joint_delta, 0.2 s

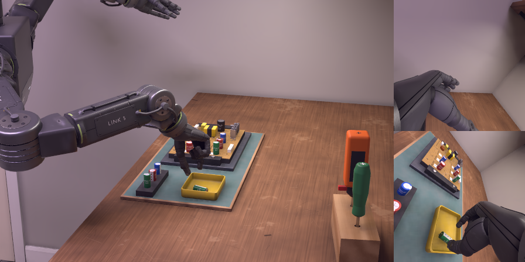R joints 55 71 -52 106 78 -58 -16, 535 -321 894, 15 -15 -98, 73 69 0, 16, tips 13 19 105, 13 59 105, 6 36 61, -9 33 54, -18 32 49. L joints 155 54 -134 130 -124 76 -9, 529 240 1156, 83 -33 -45, -34 -94 7, 81, tips 13 10 103, 18 -89 104, 3 -89 105, -11 -90 102, -24 -88 86. Torso joints 635. Camera 402 -1690 1480, 10 94 -34, 99 -10 0

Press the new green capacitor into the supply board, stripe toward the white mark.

R466595510638464506755501t500500500i500500500m500500500r500500501l500500500
